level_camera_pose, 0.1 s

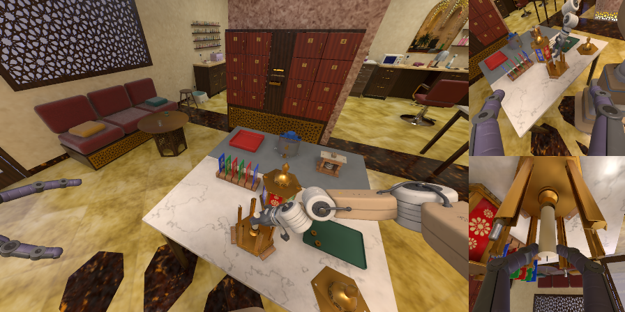R 96 599 348, -32 82 48, -84 -1 -55, 22, tips 0 -19 146, 0 20 146. L -343 287 173, 73 56 40, 35 19 -92, 126, tips 0 75 146, 0 -74 147. Base. Camera 766, 0 63 78, 100 0 0
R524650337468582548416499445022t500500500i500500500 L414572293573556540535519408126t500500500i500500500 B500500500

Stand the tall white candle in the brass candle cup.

R524653337468582548416499445007t500511496i500483494 L414572293573556540535520408126
